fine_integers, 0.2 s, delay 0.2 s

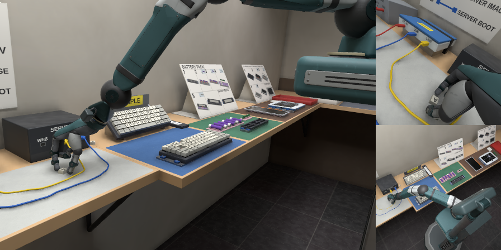R 617 425 835, -7 27 -96, 97 26 0, 15, tips 15 25 124, 15 68 125, 6 44 74. Camera -23 775 1138, 56 -79 -25, -80 -59 6
61660,42483,83535,-17719,-23093,-2488,1538,1514,2535,12406,1497,6779,12524,629,4366,7437

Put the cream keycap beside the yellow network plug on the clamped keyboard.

61671,42468,83544,-17772,-23097,-2482,436,1525,3249,12409,1609,5908,12536,622,4302,7349
